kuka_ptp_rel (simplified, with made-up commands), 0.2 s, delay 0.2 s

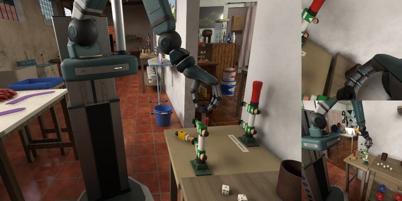R joints -41 33 127 -18 -8, 425 329 256, 8 -4 -100, 68 73 3, 23, tips 15 26 124, 21 64 126, 4 64 125. Torso joints 773. Base. Camera 856 -29 467, -88 34 -33, 37 93 -4

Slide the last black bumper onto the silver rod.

PTP_REL {A1 -0.01, A2 3.24, A3 -0.89, A4 -2.34, A5 0.01}
GRIP(8.5)
